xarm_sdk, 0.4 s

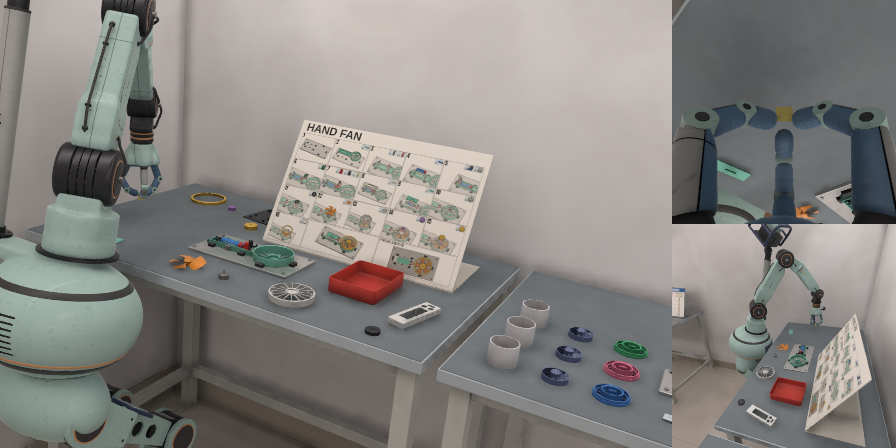R 346 220 61, 0 0 -100, 38 -93 0, 15, tips 0 -16 132, 14 9 133, -11 7 131. Base. Camera -1092 -1137 646, 84 44 -30, 49 -87 9
arm.set_servo_cartesian([345.7, 220.1, 60.9, -179.9, -0.2, 22.1])
arm.set_gripper_position(88)
arm.move_thumb(0.0, -16.1, 132.4)
arm.move_index(14.3, 9.0, 132.9)
arm.move_middle(-11.3, 6.7, 131.4)
base.move(0.0, 0.0, 0.0)

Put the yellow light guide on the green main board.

arm.set_servo_cartesian([338.4, 127.6, 78.5, -180.5, 0.3, 31.0])
arm.set_gripper_position(67)
arm.move_thumb(0.0, -13.9, 131.0)
arm.move_index(13.1, 7.0, 131.1)
arm.move_middle(-11.2, 6.6, 131.5)
base.move(0.1, 0.1, 0.0)
